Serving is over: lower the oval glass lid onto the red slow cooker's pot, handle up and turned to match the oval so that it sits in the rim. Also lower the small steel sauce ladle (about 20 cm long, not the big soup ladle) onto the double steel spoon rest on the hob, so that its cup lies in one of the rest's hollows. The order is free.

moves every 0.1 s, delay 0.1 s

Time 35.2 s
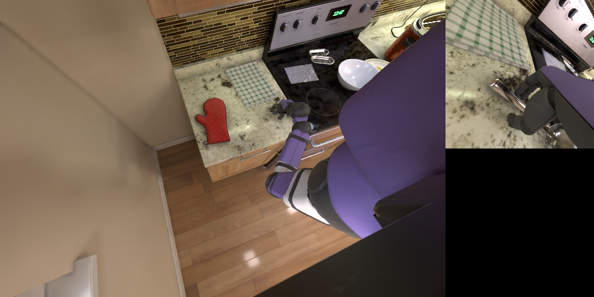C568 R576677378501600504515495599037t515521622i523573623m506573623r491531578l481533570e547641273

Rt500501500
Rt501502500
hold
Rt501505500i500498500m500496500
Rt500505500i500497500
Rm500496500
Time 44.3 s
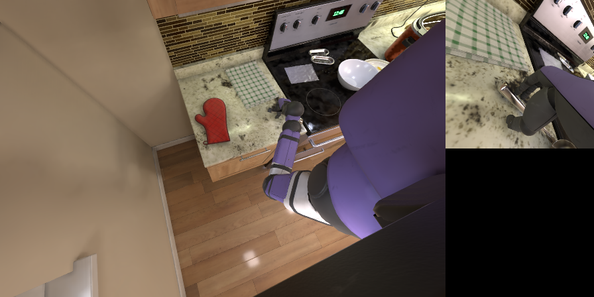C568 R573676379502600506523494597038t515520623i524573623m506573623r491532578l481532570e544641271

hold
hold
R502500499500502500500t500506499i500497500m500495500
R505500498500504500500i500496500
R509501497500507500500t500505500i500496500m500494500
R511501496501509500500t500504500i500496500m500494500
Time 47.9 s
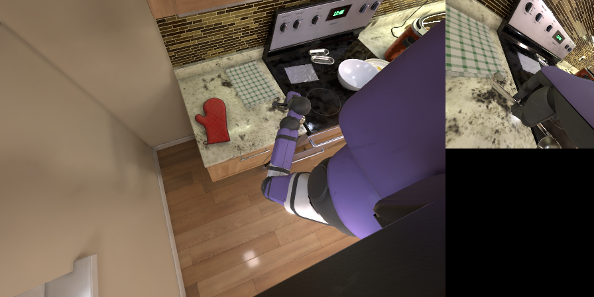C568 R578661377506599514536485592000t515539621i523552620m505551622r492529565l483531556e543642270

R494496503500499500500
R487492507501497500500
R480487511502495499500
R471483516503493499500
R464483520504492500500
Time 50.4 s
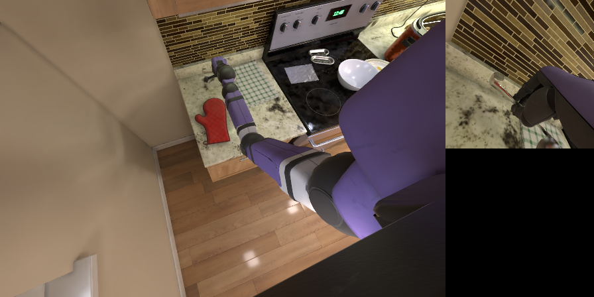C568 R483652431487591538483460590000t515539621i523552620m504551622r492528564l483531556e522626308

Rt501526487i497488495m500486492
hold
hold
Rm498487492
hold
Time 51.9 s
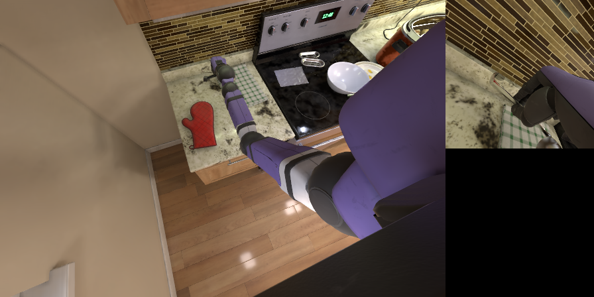C568 R483652431487591538483460590000t515539621i523552620m507551622r492528564l483531556e522626309

B439502500
B434503500
B431503500
B427503501
B425503500
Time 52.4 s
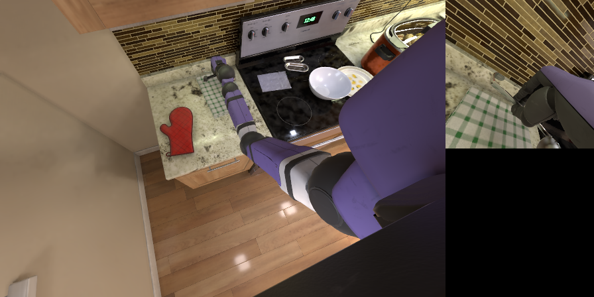C568 R483652431487591539483460590000t515539621i523552620m507551622r492528564l483531556e522626308

Ri498489495 B423503500
B421503500
B420503501
Ri498490496 B420503501
B421503500
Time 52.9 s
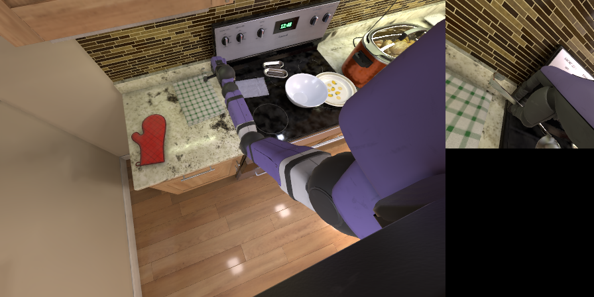C568 R483652431487591538483460590000t515539621i524552620m507551622r492528564l483531556e522626308

B422503500
B424503500
B426503501
B429503501
B432503500
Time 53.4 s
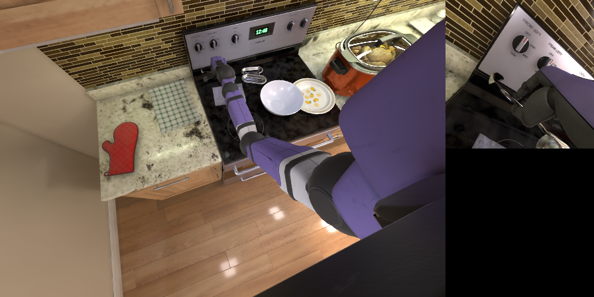C568 R483652431487591538483460590000t515539621i525552620m507551622r492528564l483531556e522626308

B436503500
B441502500
B446502501
B452502500
B458502500
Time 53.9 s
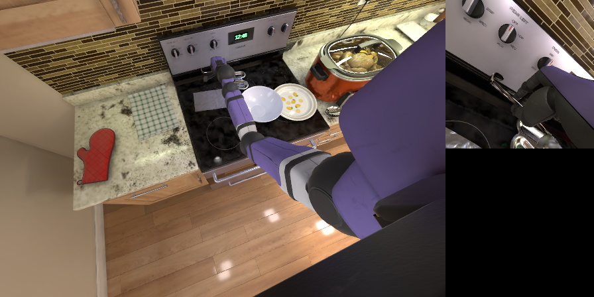C568 R483652431487591538483460590000t515539621i525552620m507551622r492528564l483531556e522626309

Rt501526486i496491496m498486491 B464502500
B470501500
B476501500
Ri498488496m500487493 B483501500
B491501500
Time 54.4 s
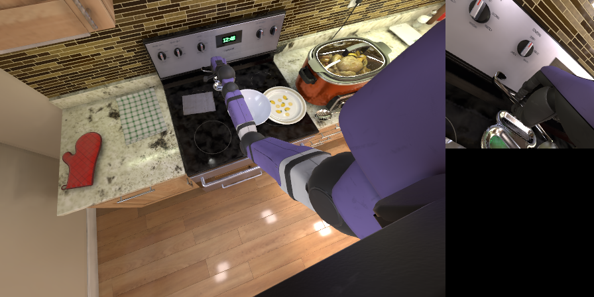C568 R483652431487591538483460590000t515539621i523553621m505550621r492528564l483531556e522626309

hold
hold
Ri497491497m500487492
hold
hold
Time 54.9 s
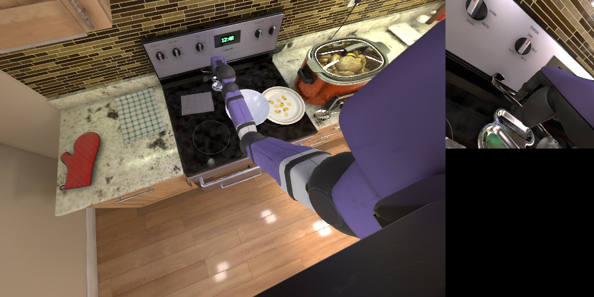C568 R483652431487591538483460590000t515538621i523552620m507551622r492528564l483531556e522626308

hold
R499502501498500499500
R498505503495500499500
R495510506491500498500
R494515509487500497500
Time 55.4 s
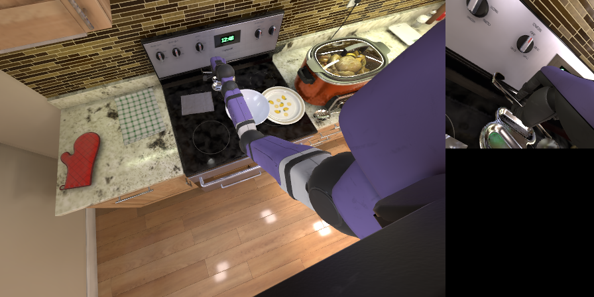C568 R482654432488594533482466592000t515538621i522552620m507550622r492528564l483531556e521623312

R493518510485499496500
R494518509485499496500
R496518506488500497500
R497517504492500498500
R498516502
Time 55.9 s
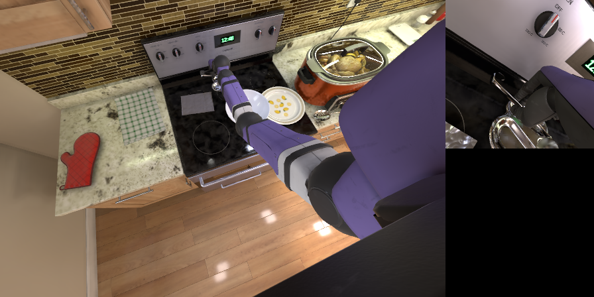C568 R480665435493599511480488597000t515539621i522552620m507551622r492528564l483531556e517612324

R499514501
R500514500m498486491
R500514500
R500513501
R500511501
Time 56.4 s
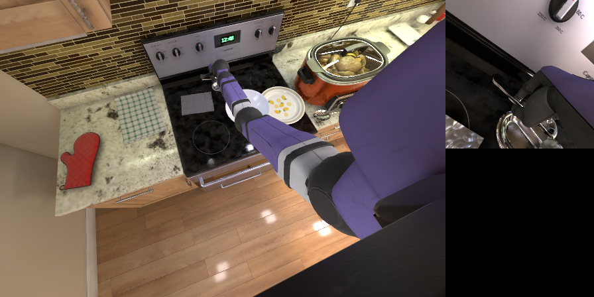C568 R479671435493599511480488597000t514539621i522552620m505550621r492528564l483531556e517610325

R500508501i499490496m500487493
R501505501
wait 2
R500501500
Rt501525487i496490496m499486491
hold
Rt500513495i499495498m500493496r500500499
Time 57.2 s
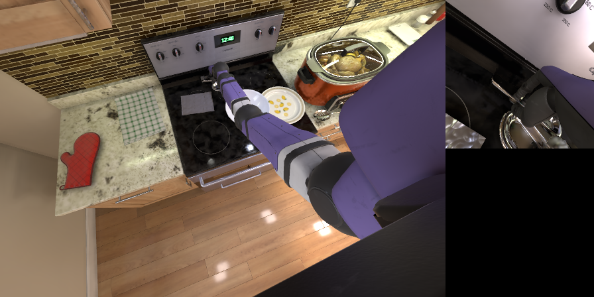C568 R479673436493599511480488597000t515539621i523553621m506551622r492528564l483531556e516608326

Rt501500500i501500500m499500500r500500501
Rt500498500i501501500m499501500r499500500
Rt500497500i500502501m499502500r500500499
Rt499496500i500503501m500503500r500500499
Rt499492500i501510502m500509500r500500503l500500502
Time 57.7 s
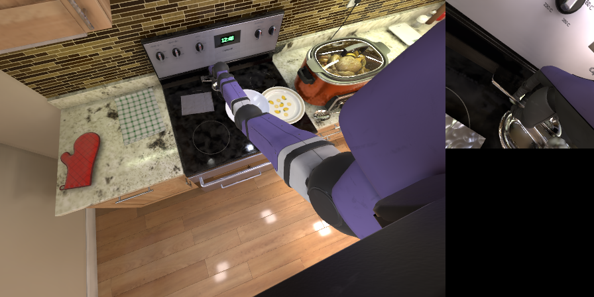C568 R479673436493599511480488597003t515537621i525557622m506554622r492528565l483531556e517608326

Rt500481500i500515501m500517500r500500505l500499506
Rt500478501i499515501m500516501r500502508l500499508
Rt500479501i499510500r500502507l500500506
Rt499484501i499504499l500501504
Rm501502500r500501503l500500503
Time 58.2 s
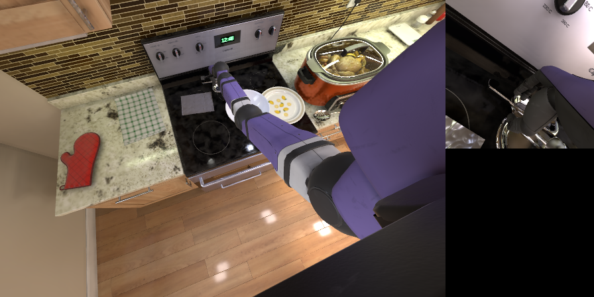C568 R479672436493599511480488597043t515515621i524574624m506572623r492530575l483531565e517608326

Rt500494501i500499499r500501503l499502506
R501502498t500497501
R501501497t500498501
R501498497t499499500
R501494497t499500500
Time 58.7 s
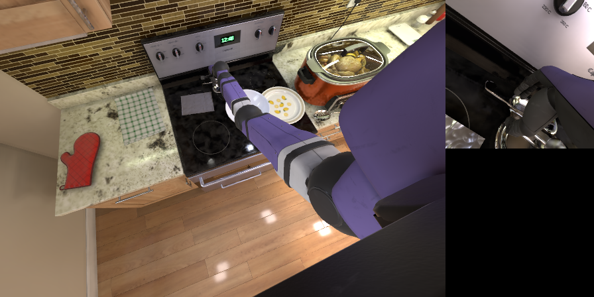C568 R480672435493599511480488597044t515514621i524573623m507573623r492531578l482533570e517609326

R500488497501500501500t499502500
R500483496502500501500t500507501
R502480494504500501500t500507501
R502476492507500501500t500506500
R503472490512501501500
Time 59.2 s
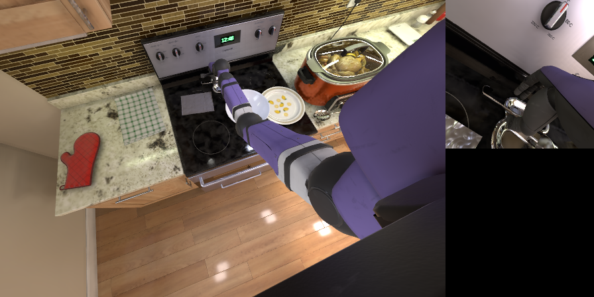C568 R480663433492598516480482596038t515520622i524573623m507573623r492531578l482533570e519616320

R503469488516501502500
R504468487518501502500
R504467487519500502500
R502468486518500502500
R500472482516500502500
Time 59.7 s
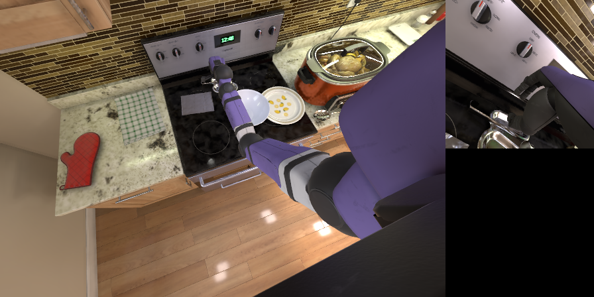C568 R482646427489588546482452586036t515522622i524573623m507573623r492531578l482533570e522628304

R497477476513500502500
R493482469509500501500
R490486463505500501500
R487489459
R487493459
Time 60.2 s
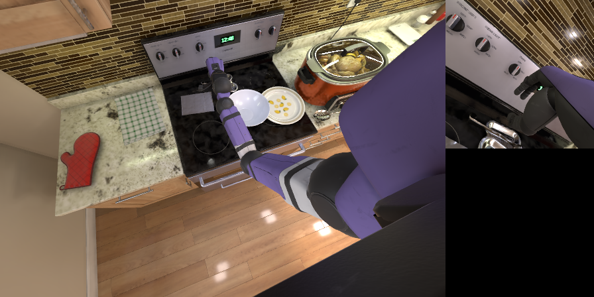C568 R478638412487582556483443580036t515522622i524573623m507573623r492531578l482533570e523635290

R487494464
R490496472
R494497481
R497498489
hold
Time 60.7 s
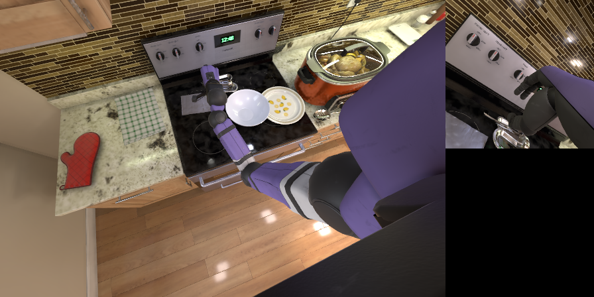C568 R474636399487582556483442580036t515522622i524573623m507573623r492531578l482533570e523638282

hold
hold
hold
hold
hold
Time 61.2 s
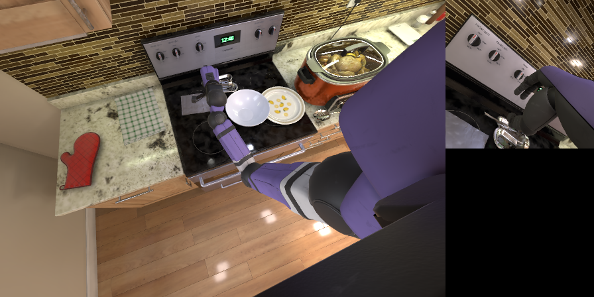C568 R473635399487582556483443580036t515522622i524573623m507573623r492531578l482533570e523638282

hold
hold
hold
hold
hold
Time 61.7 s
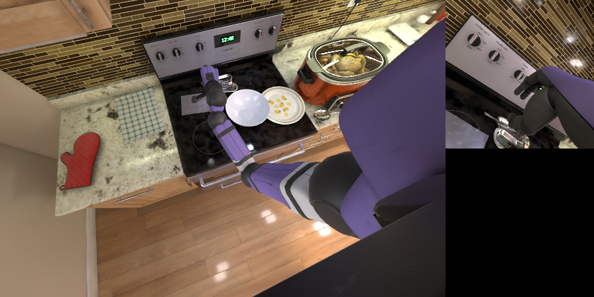C568 R473635399487582556483443580036t515522622i524573623m507573623r492531578l482533570e523638282

done
